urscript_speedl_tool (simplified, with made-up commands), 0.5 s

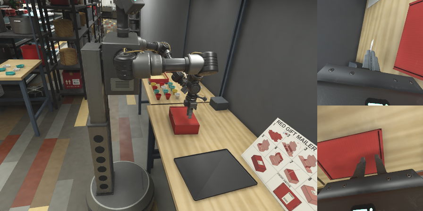R 246 660 1091, 1 100 0, 14 0 -99, 28. L 326 598 1275, 74 56 -38, -63 77 -10, 0. Base. Camera 787, 3 48 88, 100 -6 0

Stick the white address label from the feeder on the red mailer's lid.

right: speedl(in_tool([0.052, 0.018, 0.008, 0.00, 0.00, 0.05]), a=5)
right: rq_move(190)
left: speedl(in_tool([0.183, 0.116, -0.050, -0.03, 0.08, 0.05]), a=5)
left: rq_move(255)
set_base([0.000, 0.000, 0.000])
